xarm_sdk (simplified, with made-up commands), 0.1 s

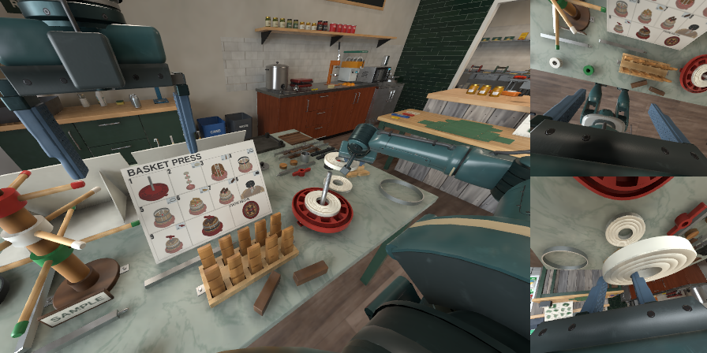R 446 -647 191, 36 -60 -71, 86 51 -1, 42. L 352 -12 430, 0 0 -100, 0 -100 0, 110. Base. Camera 105 -45 530, 71 -42 -57, -51 -86 0
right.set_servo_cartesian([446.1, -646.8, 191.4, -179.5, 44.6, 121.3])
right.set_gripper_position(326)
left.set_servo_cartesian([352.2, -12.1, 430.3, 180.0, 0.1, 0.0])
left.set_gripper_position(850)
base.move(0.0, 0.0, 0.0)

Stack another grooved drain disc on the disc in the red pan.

right.set_servo_cartesian([424.0, -597.7, 227.4, -179.7, 44.5, 121.0])
right.set_gripper_position(249)
left.set_servo_cartesian([352.3, -11.8, 430.1, 179.9, 0.0, 0.0])
